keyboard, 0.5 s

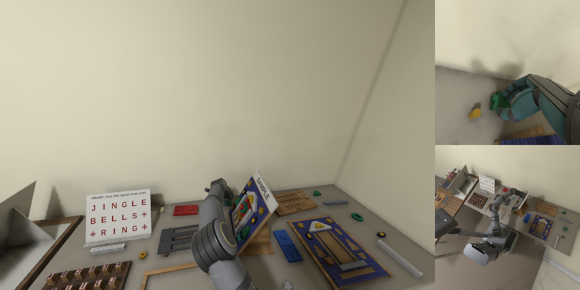R 57 615 622, 0 100 0, 57 0 82, 22, tips 12 23 104, 20 57 105, 6 56 105. Base. Camera 642, 0 39 92, 100 0 0

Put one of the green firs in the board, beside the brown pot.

> a26 r43 s27 q9 l1 x15 thumb 0 1 0 index 0 -1 0 middle -1 -1 0
